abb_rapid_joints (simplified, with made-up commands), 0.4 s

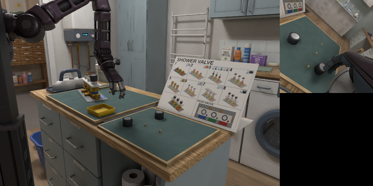R joints -17 129 -70 129 -104 37 4, 45 -489 117, 0 0 -100, -92 -38 0, 53, tips 13 6 105, 20 72 106, 6 72 106, -8 33 56, -18 33 50. Torso joints 714. Base. Camera -848 -341 372, 93 -26 -27, -27 -96 0
MoveAbsJ [-16.8,128.5,-69.8,129.0,-103.5,36.6,4.4], v10, fine, tool0;
g_MoveTo 53.1;
Set_thumb [12.8,6.3,104.7];
Set_index [19.6,72.0,105.6];
Set_middle [5.6,72.1,105.6];
Set_ring [-8.4,33.4,55.6];
Set_little [-17.6,33.0,49.9];
Set_torso [713.6];
Set_base [0.0,0.0,0.0];

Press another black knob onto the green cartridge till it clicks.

MoveAbsJ [-9.9,120.6,-90.7,123.8,-128.0,29.9,15.4], v300, fine, tool0;
g_MoveTo 53.2;
Set_thumb [12.8,6.0,104.6];
Set_index [19.5,72.4,105.6];
Set_ring [-8.4,33.4,55.7];
Set_little [-17.8,33.1,49.7];
Set_base [0.1,0.1,0.0];
